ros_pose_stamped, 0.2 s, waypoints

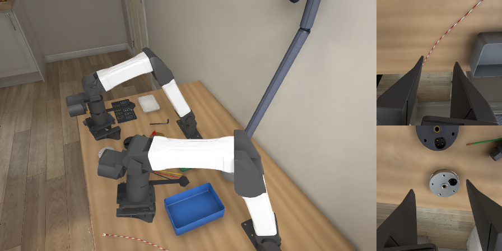R 403 -309 108, 4 -5 -100, -28 96 -6, 75. L 373 117 133, 21 2 -98, 23 97 7, 45. Camera 420 505 791, -30 -70 -65, -92 40 0
right_pose: {position: {x: 0.4026, y: -0.3093, z: 0.1080}, orientation: {x: -0.142, y: 0.989, z: -0.027, w: 0.017}}
right_gripper: {position: 0.0750}
left_pose: {position: {x: 0.3733, y: 0.1168, z: 0.1327}, orientation: {x: 0.116, y: 0.988, z: 0.022, w: 0.102}}
left_gripper: {position: 0.0450}

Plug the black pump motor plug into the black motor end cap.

right_pose: {position: {x: 0.4041, y: -0.3117, z: 0.1030}, orientation: {x: -0.187, y: 0.982, z: -0.033, w: 0.010}}
left_pose: {position: {x: 0.3679, y: 0.0689, z: 0.1310}, orientation: {x: 0.140, y: 0.981, z: 0.020, w: 0.133}}
